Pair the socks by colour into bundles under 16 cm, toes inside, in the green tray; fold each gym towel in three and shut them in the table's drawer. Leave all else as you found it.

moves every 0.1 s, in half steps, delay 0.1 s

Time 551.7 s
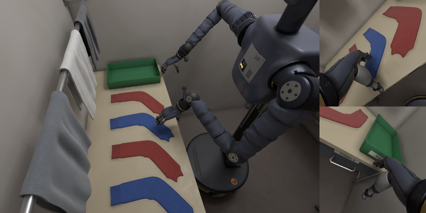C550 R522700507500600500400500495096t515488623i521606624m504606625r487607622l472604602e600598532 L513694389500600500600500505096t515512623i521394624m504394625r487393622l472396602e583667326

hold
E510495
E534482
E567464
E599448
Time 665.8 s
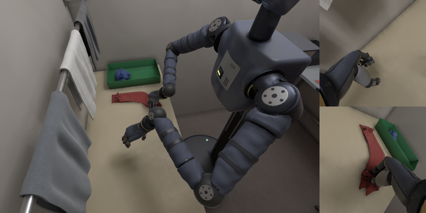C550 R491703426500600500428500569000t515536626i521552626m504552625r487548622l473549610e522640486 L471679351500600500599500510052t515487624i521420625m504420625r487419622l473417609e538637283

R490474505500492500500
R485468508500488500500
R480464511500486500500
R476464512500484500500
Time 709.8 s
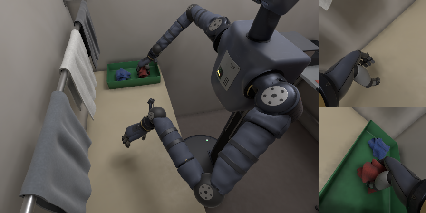C550 R471701504500600500400500495061t516513627i521591627m503586628r486585625l472595607e552600521 L471679351500600500599500510052t515487624i521420625m504420625r487419622l473417609e538638283

Rt499488498i500504499m501508498r501509498
Rt500498500r502504499
hold
Rt500502500
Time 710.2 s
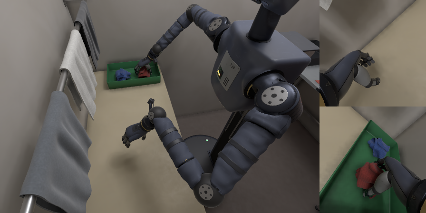C550 R471701504500600500400500495090t515494624i521599625m505598625r487599622l472599605e552600521 L471679351500600500599500510052t515487624i521420625m504420625r487419622l473417609e538638283

Rt500501500l500499501
R500498500
Rl501500500
Rl500501500
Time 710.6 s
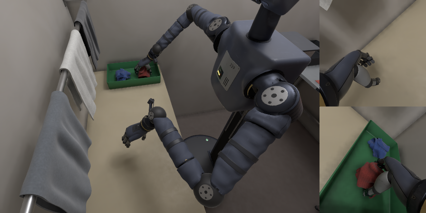C550 R471701503500600500400500495089t515495624i521599625m504599625r488599622l472598606e552600521 L471679351500600500599500510052t515487624i521420625m504420625r487419622l473417609e538638283

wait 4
R500498500
hold
hold
hold
R500498500
R500494500
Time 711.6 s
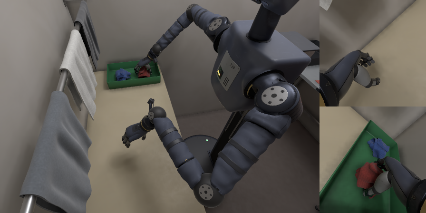C550 R471701504500600500400500495089t515495624i521599625m504599625r488599622l472598606e552599522 L471679351500600500599500510052t515487624i521420625m504420625r487419622l473417609e538638283

R502488501
R500478500
R501468498
R499460498
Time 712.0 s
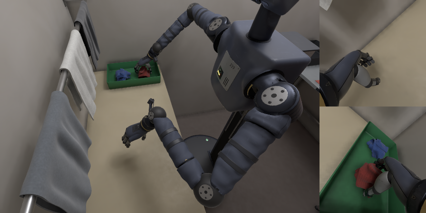C550 R471698504500600500400500495089t515495624i521599625m504599625r488599622l472598606e554598522 L471679351500600500599500510052t515487624i521420625m504420625r487419622l473417609e538638283

R499456498
R499454498
R499452498
R496454493
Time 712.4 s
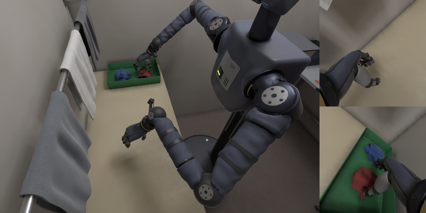C550 R471688503500600500400500495089t515495624i521599625m504599625r488599622l472598606e557594523 L471679351500600500599500510052t515487624i521420625m504420625r487419622l473417609e538638283

R493458488
R489460480
R488462478
R486464475
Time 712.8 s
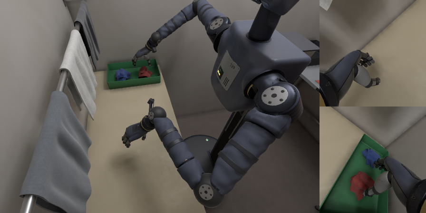C550 R469679501500600500400500495089t515495624i521599625m504599625r488599622l472598606e560591523 L471679351500600500599500510052t515487624i521420625m504420625r487419622l473417609e538638283

R485468473
R486472471
R486476475
R489484482
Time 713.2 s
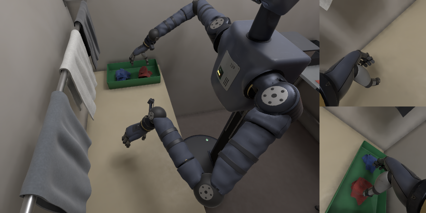C550 R466672495500600500400500495089t515495624i521599625m504599625r488599622l472598606e559591523 L471679351500600500599500510052t515487624i521420625m504420625r487419622l473417609e538638283

R493492490
hold
hold
hold
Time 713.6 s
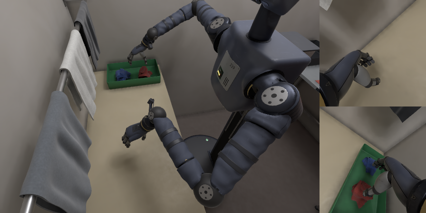C550 R464669492500600500400500495089t515495624i521599625m504599625r488599622l472598606e558592523 L471679351500600500599500510052t515487624i521420625m504420625r487419622l473417609e538638283

E494499
E477496
E450491
E420485
E392480
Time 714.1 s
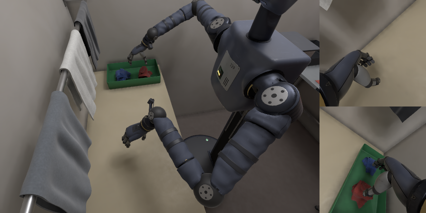C550 R464669492500600500400500495089t515495624i521599625m504599625r488599622l472598606e558592523 L471679351500600500599500510052t515487624i521420625m504420625r487419622l473417609e538638283

E368476
E351473
E342471
E340471
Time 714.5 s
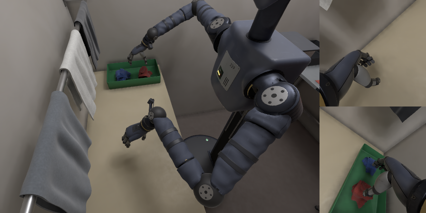C550 R464669492500600500400500495089t515495624i521599625m504599625r488599622l472598606e558592523 L471679351500600500599500510052t515487624i521420625m504420625r487419622l473417609e538638283

E346472
E360475
E382478
E409483
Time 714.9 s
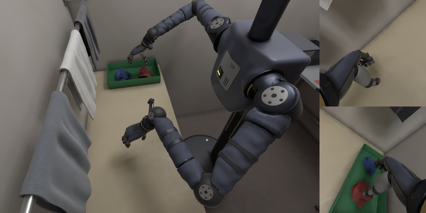C550 R464669492500600500400500495089t515495624i521599625m504599625r488599622l472598606e558592523 L471679351500600500599500510052t515487624i521420625m504420625r487419622l473417609e538638283

E440489
hold
hold
hold
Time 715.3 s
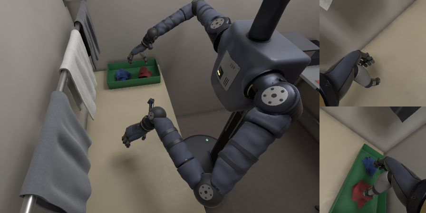C550 R464669492500600500400500495089t515495624i521599625m504599625r488599622l472598606e558592523 L471679351500600500599500510052t515487624i521420625m504420625r487419622l473417609e538638283

hold
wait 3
E507501
E525502
E553505
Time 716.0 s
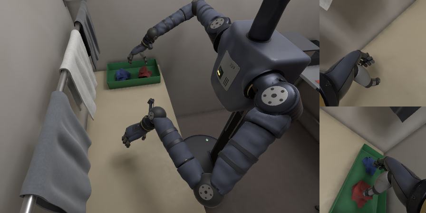C550 R464669492500600500400500495089t515495624i521599625m504599625r488599622l472598606e558592523 L471679351500600500599500510052t515487624i521420625m504420625r487419622l473417609e538638283

E583508
E612511
E635514
E650515
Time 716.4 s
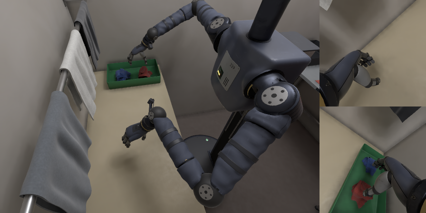C550 R464669492500600500400500495089t515495624i521599625m504599625r488599622l472598606e558592523 L471679351500600500599500510052t515487624i521420625m504420625r487419622l473417609e538638283

E656516
E653515
E641514
E622512
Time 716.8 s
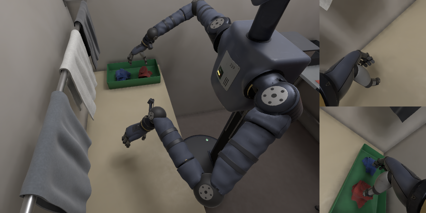C550 R464669492500600500400500495089t515495624i521599625m504599625r488599622l472598606e558592523 L471679351500600500599500510052t515487624i521420625m504420625r487419622l473417609e538638283

E595510
E562506
hold
hold
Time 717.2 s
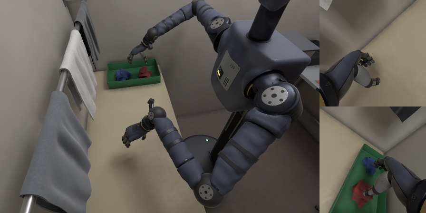C550 R464669492500600500400500495089t515495624i521599625m504599625r488599622l472598606e558592523 L471679351500600500599500510052t515487624i521420625m504420625r487419622l473417609e538638283

hold
hold
hold
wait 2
R497498492500500502500t500502500i500498500m500499500r500495500l500497501 L496498501499500504500t500508500i500492500m500492500r500492500l500493500
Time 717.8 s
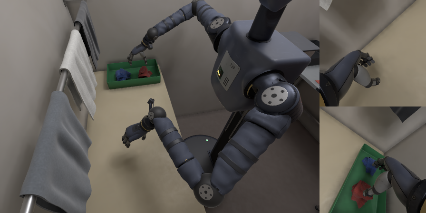C550 R464669492500600500400500495089t515495624i521599625m504599625r488599622l472598606e558592523 L471679351500600500599500510052t515487624i521420625m504420625r487419622l473417609e538638283

R490496481499498508500t500511501i500494501m500497500 L490494503499500508500t500513500i500487500m500487500r500487500l500489498
R482494467496496516500t500504500i500496500r500498500 L483490504500500514500
R476494454495496522500t500509501i500495501m500497500r500498500 L475486503499498522500l500496498
R471492442495496526500t501521500i500488501m500493500 L471482504498498528500
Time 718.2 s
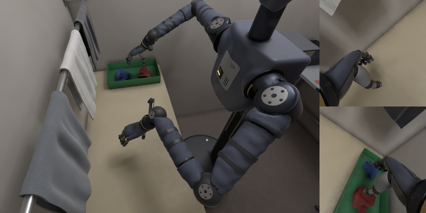C550 R461668487491600498401491493078t515502625i521593626m505596625r488595622l473591608e557593523 L468678351491600500599509510076t515499624i521407625m504408625r487407622l473408608e538638284

R468490435494494529500t500502500i500499500m499499500 L467480508498500530500
R468488433492494531500t500491499i500504499m499500500 L467480508498500532500
R468488433492494531500 L469480506500498532500
R470488436494494531500 L471478506500498532500
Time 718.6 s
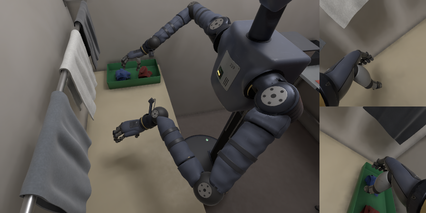C550 R453666472470595492405469490073t515504625i521592626m504593625r488594622l473591608e552597522 L460673353469595498594531511078t515500624i521407625m504407625r487406622l473408608e538640285

R474488436494494531500 L473480507500500532500e501506506
R476488438492494533500 L475480505498500532500
R476488438492494533500 L477478503498498534500
R478486439492494531500 L481480506500498532500
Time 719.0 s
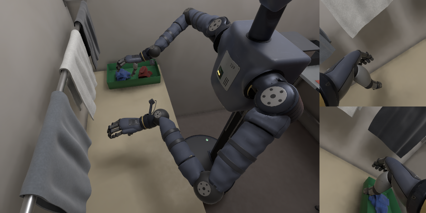C550 R447663458448584485416446488078t515500625i521593625m504594625r488594622l473591608e547604519 L453668354446584497584554511078t515500624i521407625m504407625r487406622l473408608e539642286

R482486439492494531500 L485480504500500532500
R486486440494494533500e475546477 L488480502500500532500
R486486442494494533500 L492480503500498532500
R487486442494494531500 L494480501498498532500e505510507
